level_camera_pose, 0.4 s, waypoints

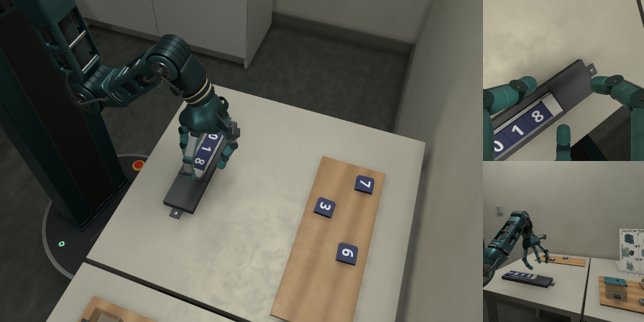R -87 762 544, -11 93 -34, -98 -17 -13, 73, tips 0 -43 153, 37 21 152, -41 24 153. Camera 1606, 0 81 59, 100 0 0
R478690386489593466402483487073t500500500i500500500m500500500

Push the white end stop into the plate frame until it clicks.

R478681386488593466402483487071m503498500
